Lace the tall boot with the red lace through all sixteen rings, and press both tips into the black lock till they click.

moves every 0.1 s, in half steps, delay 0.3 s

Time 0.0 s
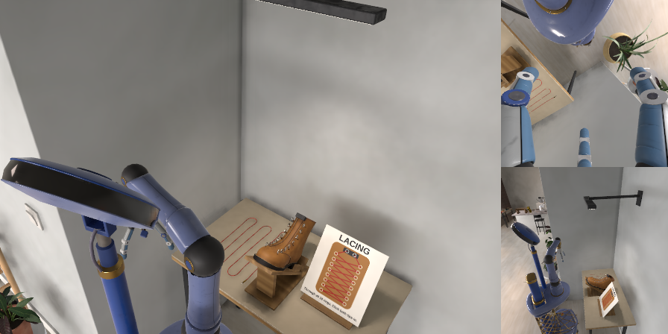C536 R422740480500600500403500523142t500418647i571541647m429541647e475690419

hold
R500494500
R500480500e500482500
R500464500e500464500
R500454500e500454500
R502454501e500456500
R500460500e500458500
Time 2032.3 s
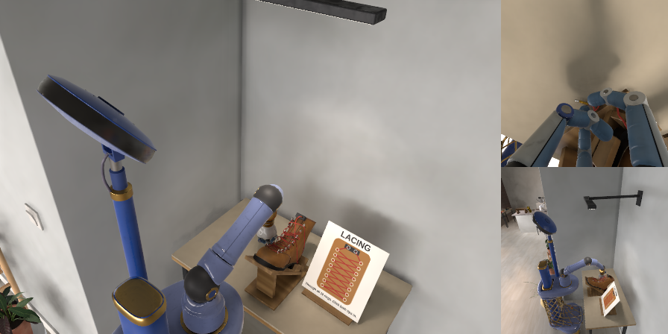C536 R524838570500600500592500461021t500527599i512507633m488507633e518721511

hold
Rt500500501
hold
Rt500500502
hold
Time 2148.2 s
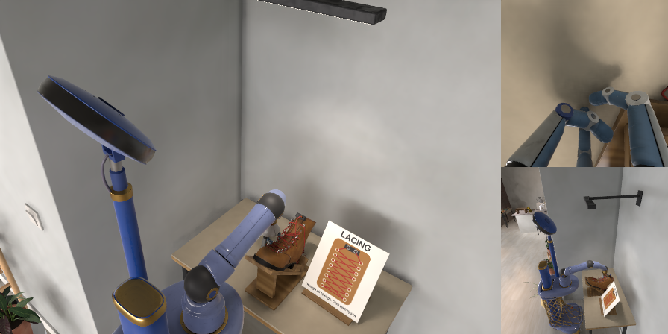C536 R528845580501600501551500414023t500527598i514508633m486508632e521734516

Rt500500502
Rt500500502
hold
Rt500500498
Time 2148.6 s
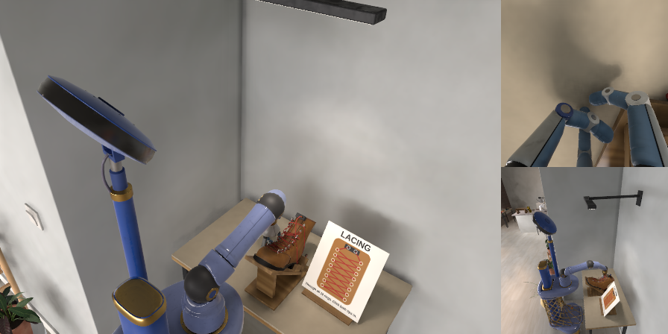C536 R528845580501600501551500414023t500527598i514508633m486508632e521734516

Rt500499498
hold
hold
hold
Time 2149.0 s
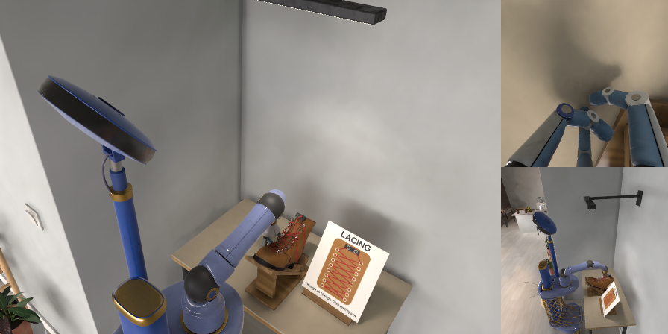C536 R528845580501600501551500414023t500527598i514508633m486508632e521734516

Rt500501500
Rt500501501
hold
Rt500501502
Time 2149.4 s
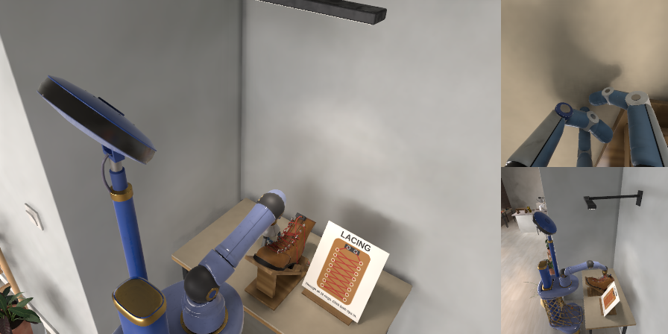C536 R528845580501600501551500414023t500527598i514508633m486508632e521734516

hold
Rt500499498
Rt500499499
Rt500499499
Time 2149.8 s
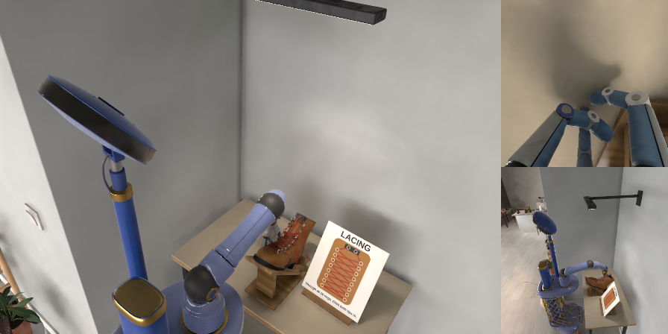C536 R528845580501600501551500414024t500528600i514508633m486508632e521734516

Rt500500499
Rt500500499
Rt500501500
Rt500500501
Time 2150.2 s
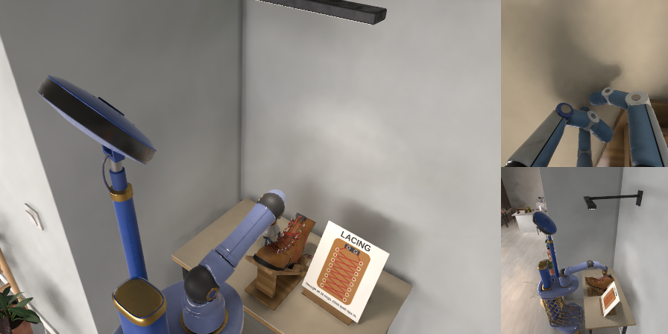C536 R528845580501600501551500414023t500527598i514508633m486508632e521734516

Rt500500502
Rt500500502
hold
Rt500500498
